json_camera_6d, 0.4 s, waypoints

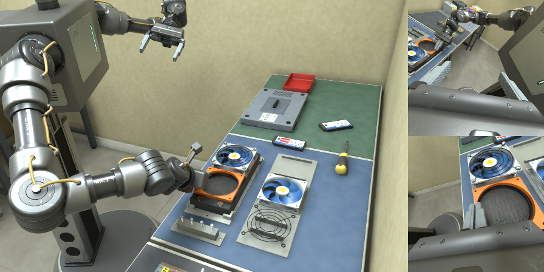R -8 121 1031, 36 11 93, 90 22 -38, 2. L -156 -286 1174, -27 81 -52, -96 -27 9, 110. Base. Camera 717, -7 -84 -54
{"right": {"position": [-0.008, 0.121, 1.031], "rotation": [0.241, -0.970, 0.019, 0.901, 0.216, -0.377], "gripper": 0.002}, "left": {"position": [-0.156, -0.286, 1.174], "rotation": [0.069, -0.523, -0.849, -0.960, -0.265, 0.085], "gripper": 0.110}, "base": [0.000, 0.000, 0.000]}

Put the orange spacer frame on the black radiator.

{"right": {"position": [-0.008, 0.124, 1.034], "rotation": [0.241, -0.970, 0.020, 0.900, 0.215, -0.380], "gripper": 0.000}, "left": {"position": [-0.157, -0.287, 1.173], "rotation": [0.069, -0.523, -0.849, -0.960, -0.265, 0.086], "gripper": 0.110}, "base": [0.000, 0.000, 0.000]}
